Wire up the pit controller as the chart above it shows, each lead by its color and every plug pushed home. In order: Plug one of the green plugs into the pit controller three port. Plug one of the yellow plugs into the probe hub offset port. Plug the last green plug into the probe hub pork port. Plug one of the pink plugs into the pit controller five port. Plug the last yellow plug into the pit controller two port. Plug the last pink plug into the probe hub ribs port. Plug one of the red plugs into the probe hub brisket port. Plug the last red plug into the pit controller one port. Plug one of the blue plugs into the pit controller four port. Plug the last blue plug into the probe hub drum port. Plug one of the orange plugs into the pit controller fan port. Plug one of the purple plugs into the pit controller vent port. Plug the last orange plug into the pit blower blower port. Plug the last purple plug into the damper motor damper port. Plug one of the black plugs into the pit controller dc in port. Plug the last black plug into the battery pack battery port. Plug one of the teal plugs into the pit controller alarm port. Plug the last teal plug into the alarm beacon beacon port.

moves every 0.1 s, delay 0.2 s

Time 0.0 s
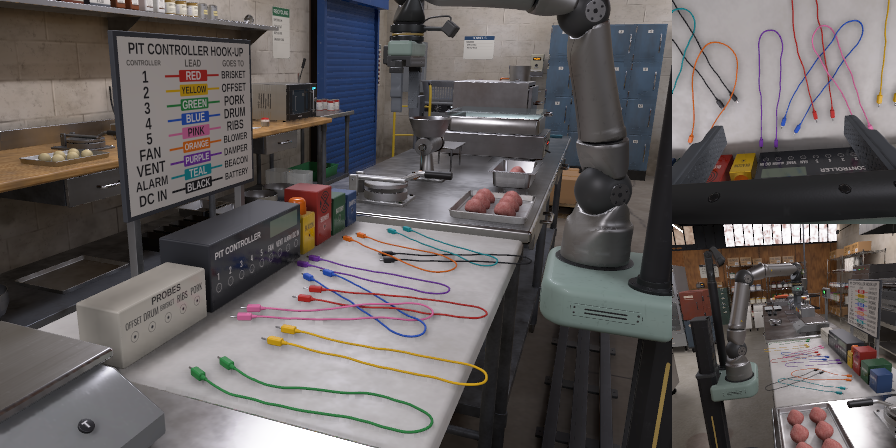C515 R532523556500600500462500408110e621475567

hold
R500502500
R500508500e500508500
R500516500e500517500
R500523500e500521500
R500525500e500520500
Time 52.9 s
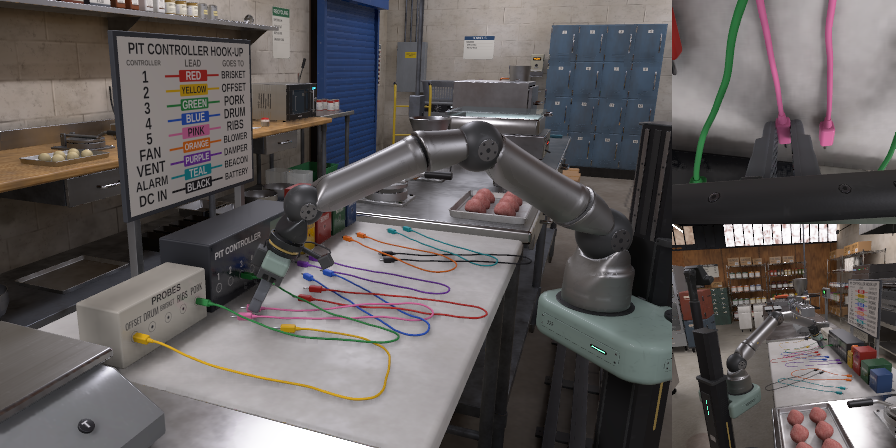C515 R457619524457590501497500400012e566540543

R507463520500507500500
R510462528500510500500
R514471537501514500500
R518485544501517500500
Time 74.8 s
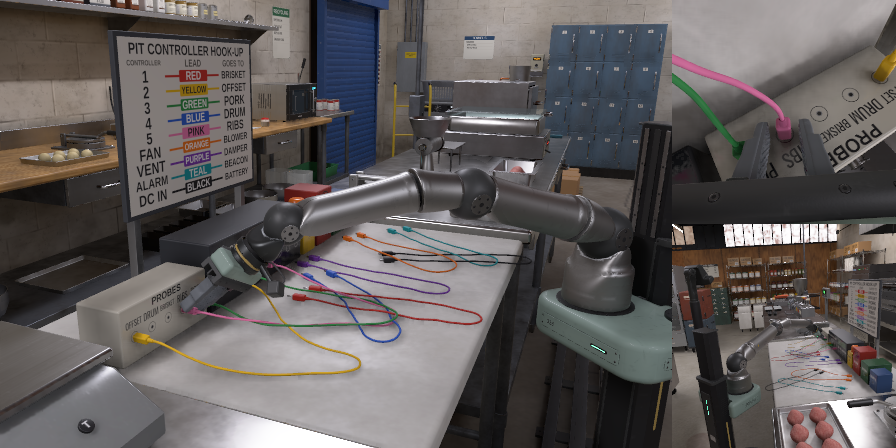C515 R431609499426567493465453419027e561561529

R516486502
R526481507502500500500
R534480514504500499500
R538486524508500497500
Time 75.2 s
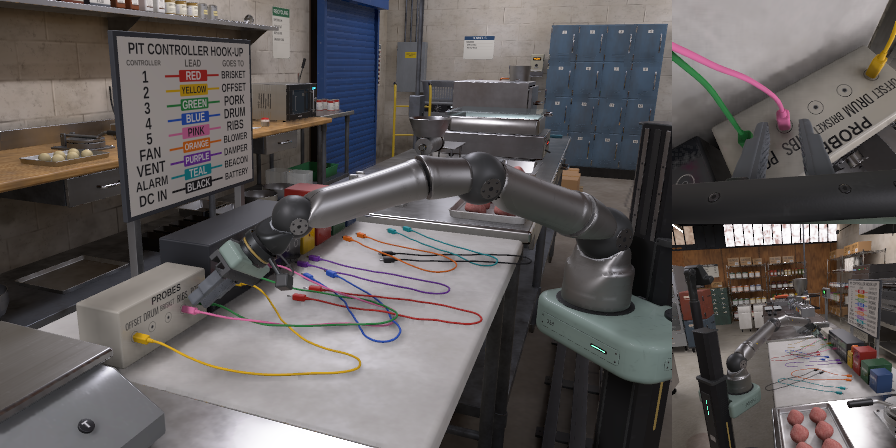C515 R436604500426567493465453419027e564553528

R538495533512501496500
R538500536514501496500
R538501537514500496500e527473499
R538504538514500496500e526477498
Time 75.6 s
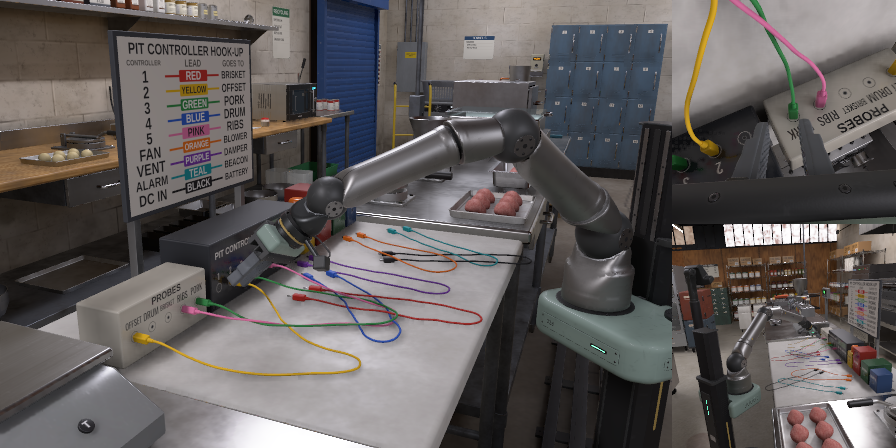C515 R453599511428569503464466413027e578533527

R538507537514501496500e525482493
R537511534514501496500
R535514532512501496500
R528513526509501497500
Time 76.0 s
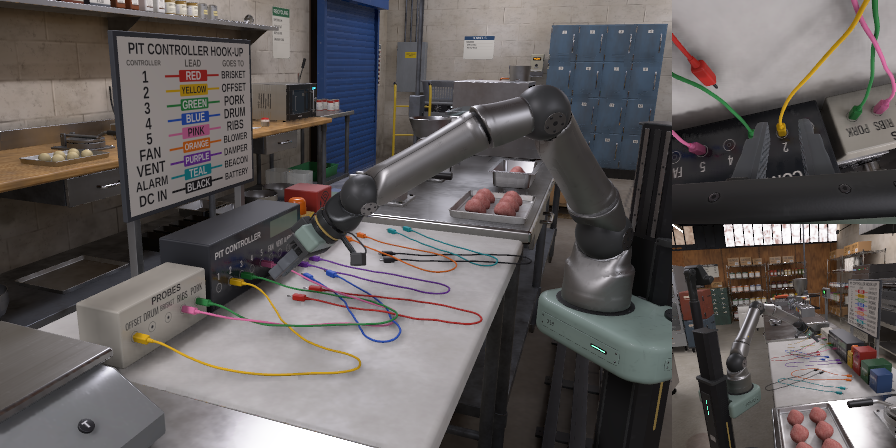C515 R470602527432571518462487408027e590522526

R519510518507501498500
R509506508
R503502502
R500500501501500500500
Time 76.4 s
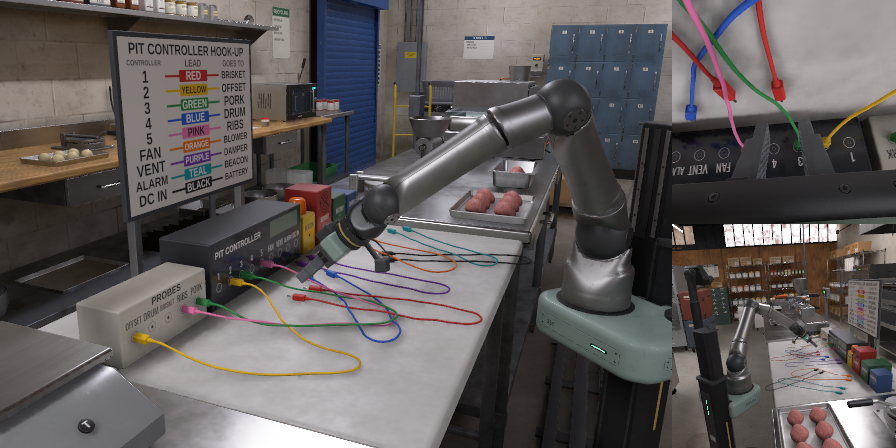C515 R481607537435571527461499408027e598519521

hold
hold
R488500497500498500479
R477501494500497500500
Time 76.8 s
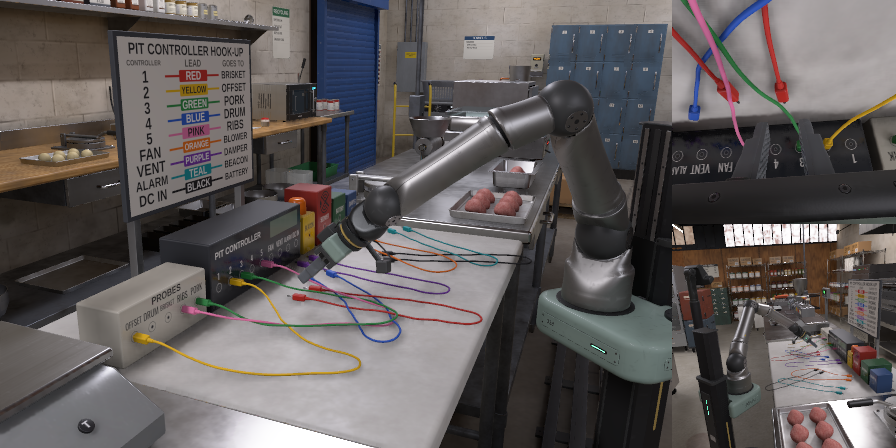C515 R482607537435571527462500408027e598519520

R474504495500497500500
R478507495499496500500
R487514496
R496519499
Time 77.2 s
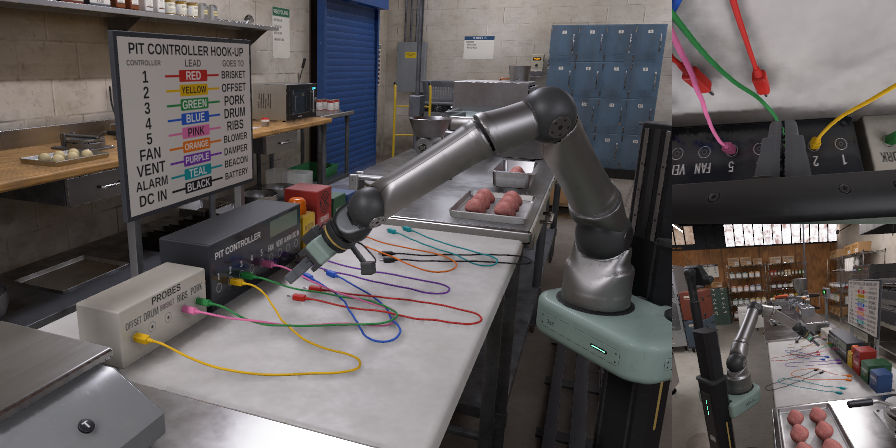C515 R472608535434571525465500406002e592522522

R501516502
R502511507
R504506509
R504502511
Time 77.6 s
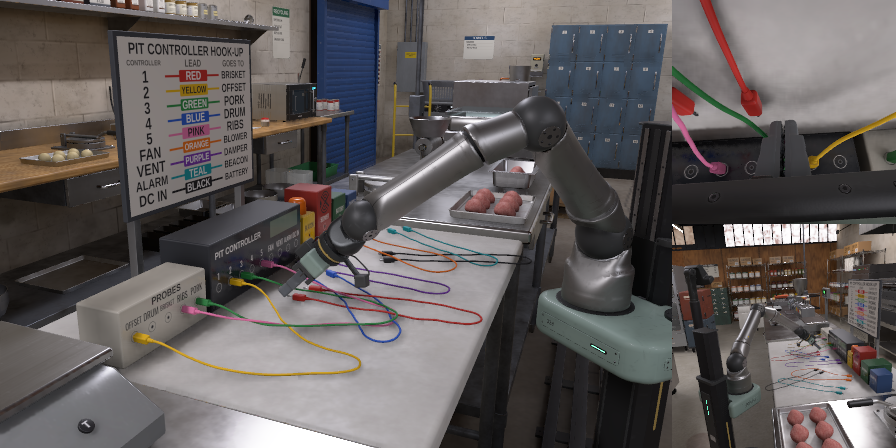C515 R471615535433571523467500406002e588527522

R503500510
R503500508500500500525
R502500504
hold
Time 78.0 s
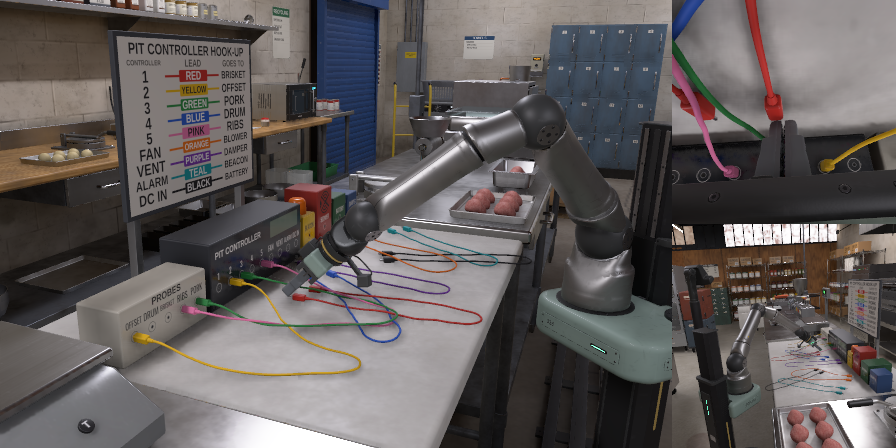C515 R472616540433571523467499406002e588526523

hold
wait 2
R505502499
R510504497501500500500
R512503496
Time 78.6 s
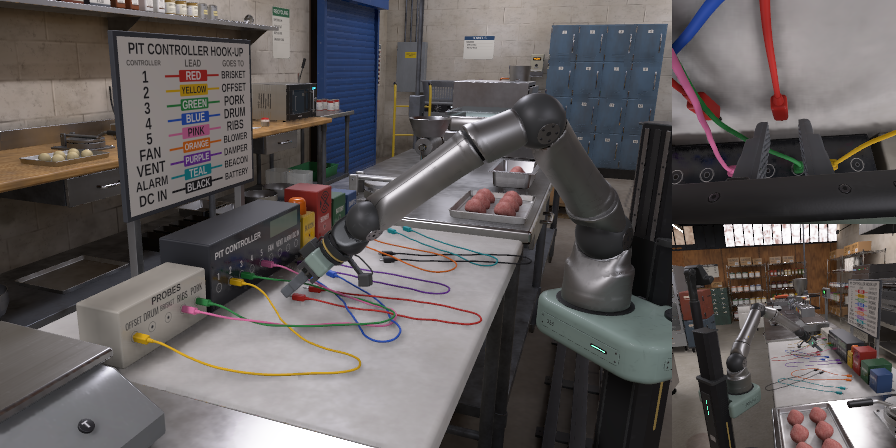C515 R472616540433571523467500406027e588525523

R512502496
R510501498
R507501498
R503501499
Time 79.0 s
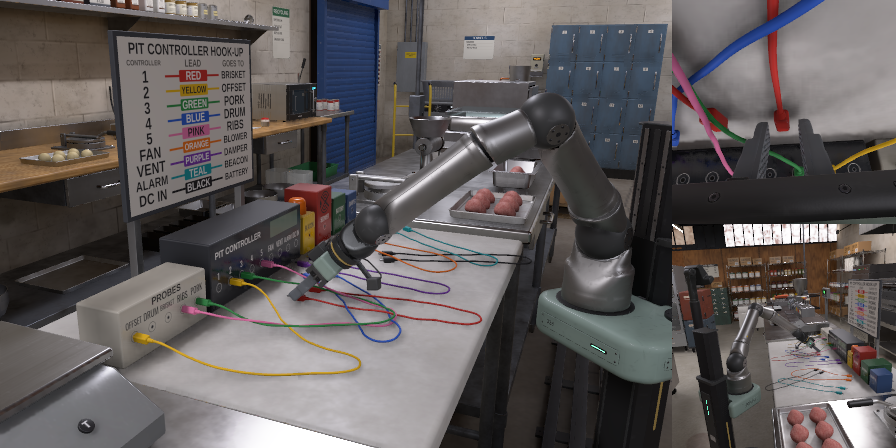C515 R477617539433570524467500406027e591525520

hold
hold
R500500500500500500474
hold
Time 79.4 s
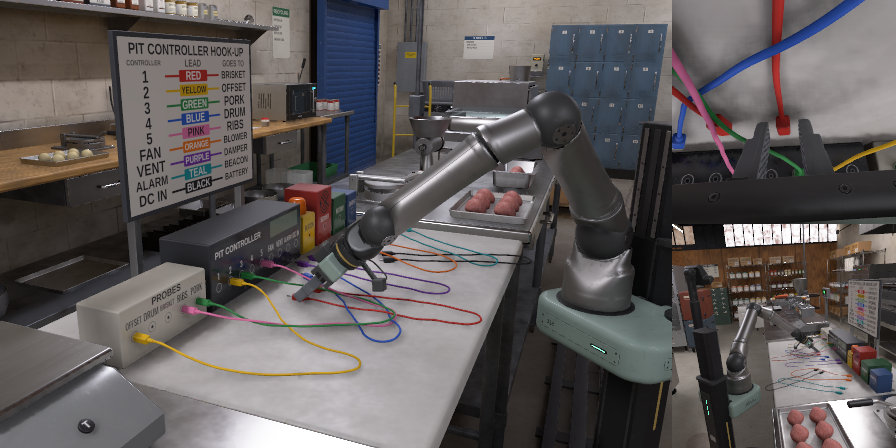C515 R479617538433571524467500406027e593524519

hold
hold
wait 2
R501496489
R502489480499500500500
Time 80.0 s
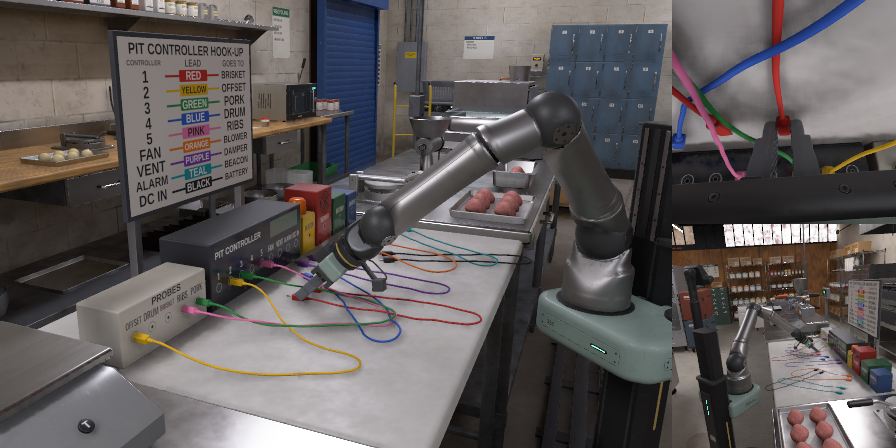C515 R479617538433571524467500406012e593524519

R502474484498500500500
R499462491496500501500
R490463486492501503500
R479472476489501505500
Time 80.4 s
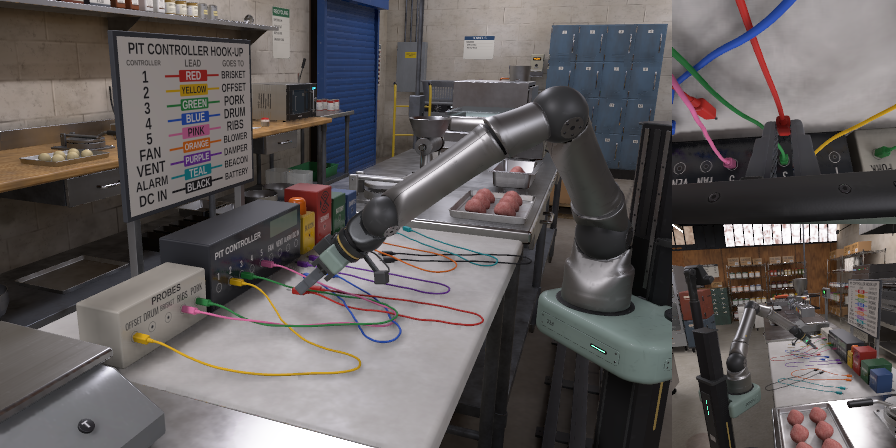C515 R479609532433571522467498406012e596522519

R469485467487502506500
R465496461486502506500
R463501459486501506500
R463500459485501506500
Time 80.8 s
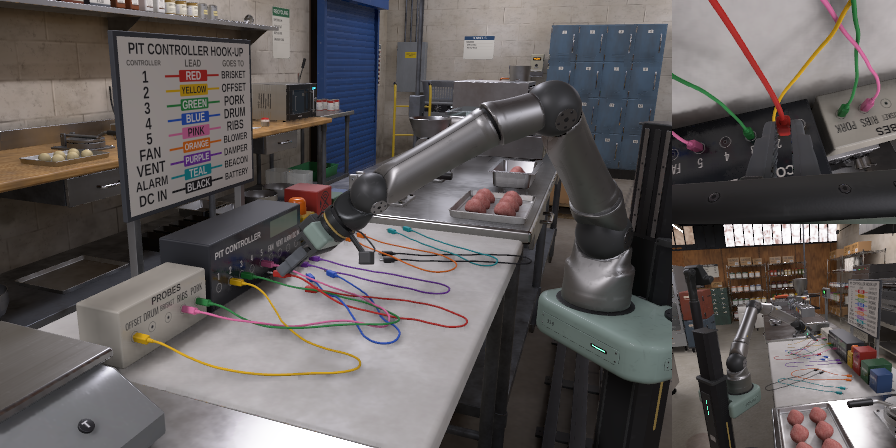C515 R469599520428569512465479409012e594520524

R462500459485502507500
R462501459485502507500
R464506459487501506500
R465511463490501505500
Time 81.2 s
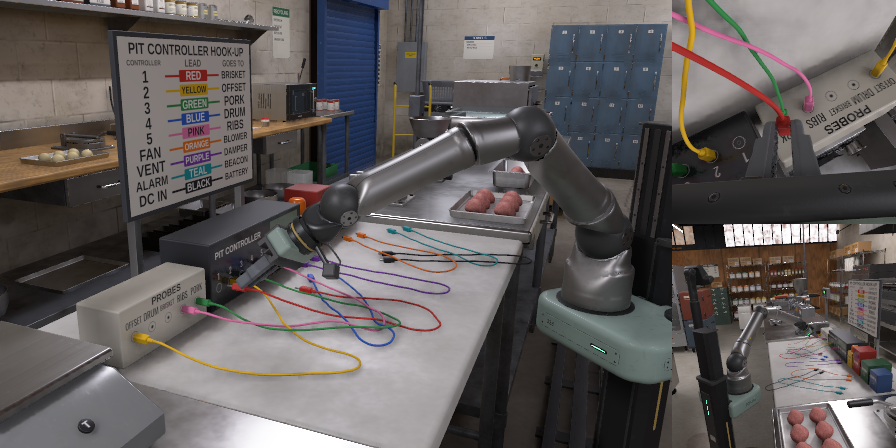C515 R452599502423563499465457417012e583531521

R471517471494500503500
R477519482
R480515493
R482510500
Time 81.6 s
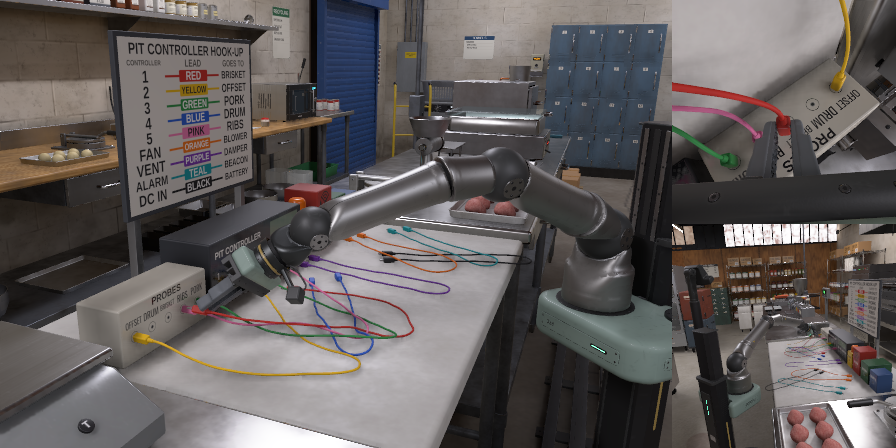C515 R439604488419559493467445423012e572549518

R490504503
R497501501
hold
hold
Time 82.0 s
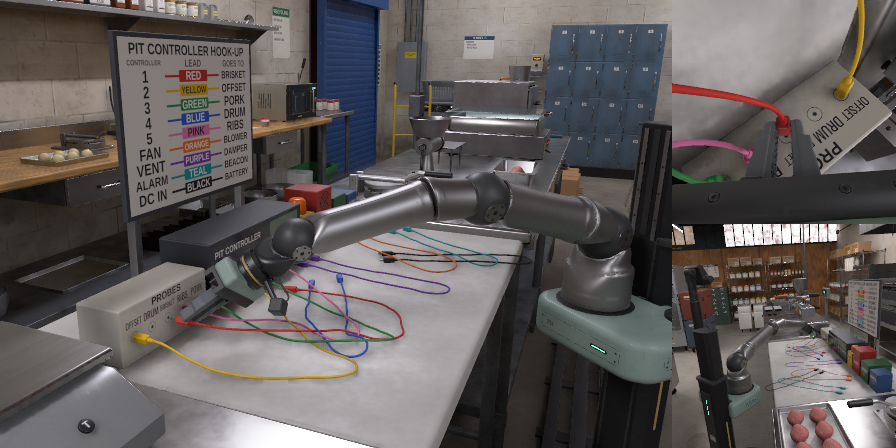C515 R433608488419558492467445423012e565561521

hold
R498500501
R496500502
R495501503500501501500
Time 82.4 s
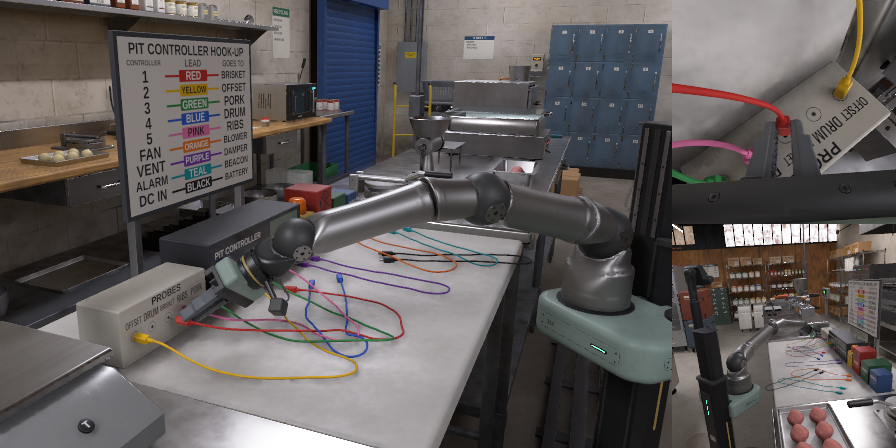C515 R433608487419558492467445423012e565561521

R495500503
R495499502
R495500503
R494500503
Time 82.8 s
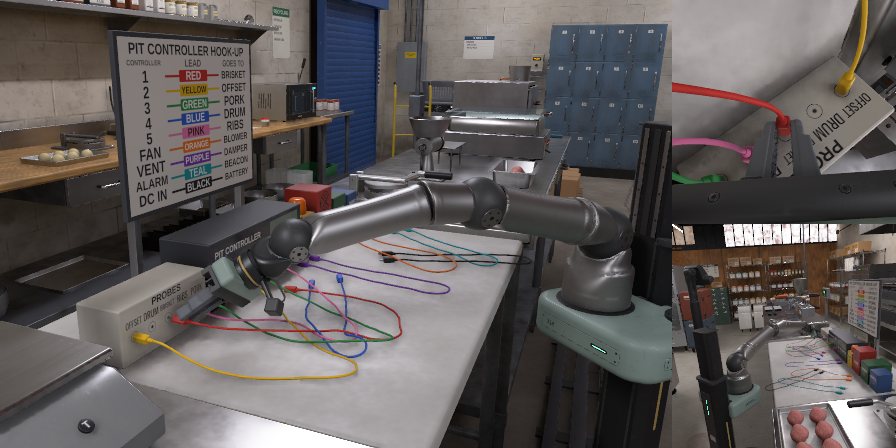C515 R431608488419558493467445423012e564564521

R493500504
R494500505
R493501506
R492501507
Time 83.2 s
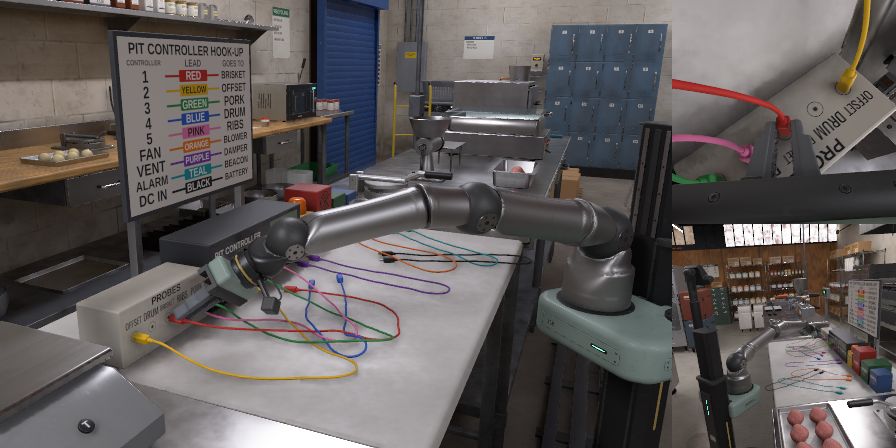C515 R429608489419558493467445424012e562566523

R491501508
hold
R495501506501501501500
R496501504
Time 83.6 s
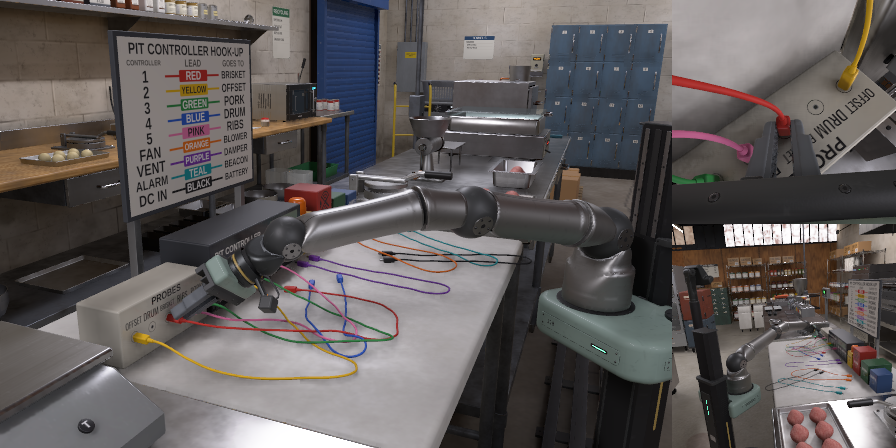C515 R428608489419558492468444423012e561569524

R497501503
R498501501
R499500501
hold
R499500501
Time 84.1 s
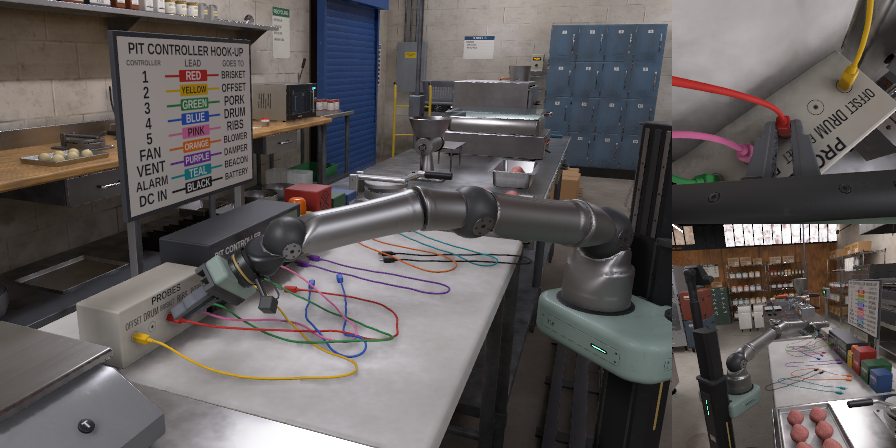C515 R428608489419558492467445423012e561568524

hold
R499500501500500500515
hold
hold
hold
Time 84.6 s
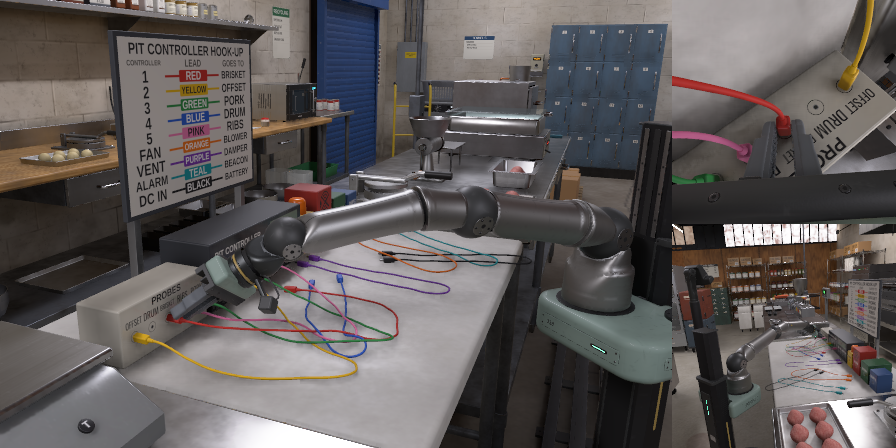C515 R428608490419558492467445423027e561568524

hold
R505496500
R514490501
R524483505501500499500
R532480510502500498500
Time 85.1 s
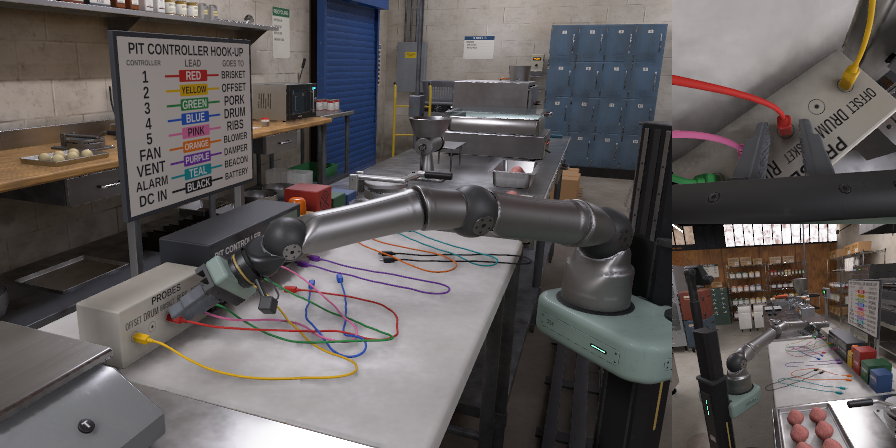C515 R429607490419558493467445423027e562566523

R534484523504499495500
R531492536507497490500e516456522
R527499545509497487500e509465530
R526502547510496487500
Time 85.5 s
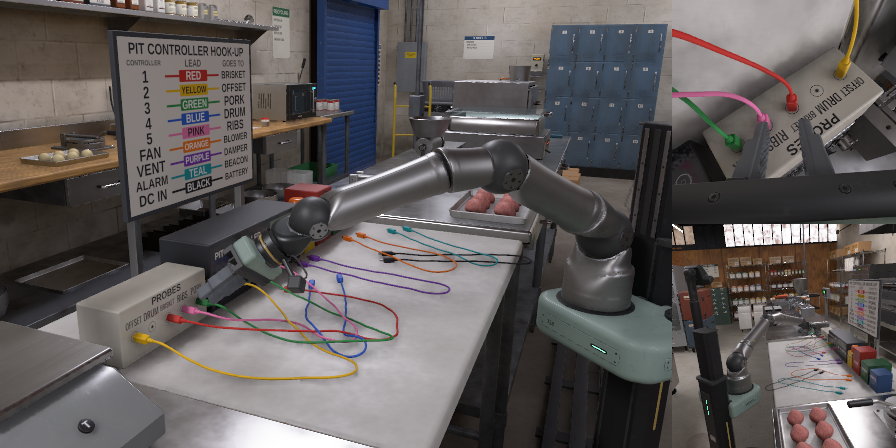C515 R442600495421561494467448421027e573543522

R526503547510496486500
R525503549510496486500
R525503549510496487500
R526505548510497487500
